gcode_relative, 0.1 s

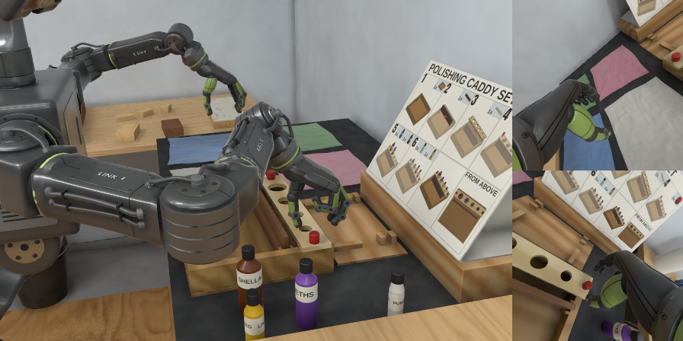R 519 -146 120, -2 -1 -100, 100 -2 -2, 52, tips 15 15 124, 23 81 125, 6 82 125, -10 40 66, -21 39 59. L 440 407 189, -1 0 -100, -100 0 1, 65, tips 15 -7 124, 21 -87 125, 4 -87 125, -13 -87 122, -28 -90 109. Base. Camera 244 -988 591, 18 91 -39, 98 -21 -5

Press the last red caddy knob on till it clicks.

T1 G91 G1 X-0.4 Y0.7 Z-1.5 A0.0 B0.0 C0.0 S36.0
T1 M100 (thumb) 0.0 1.0 0.0
T1 M100 (middle) 0.0 -2.6 0.0
T2 G91 G1 X0.0 Y0.0 Z0.0 A0.0 B0.0 C0.0 S65.2
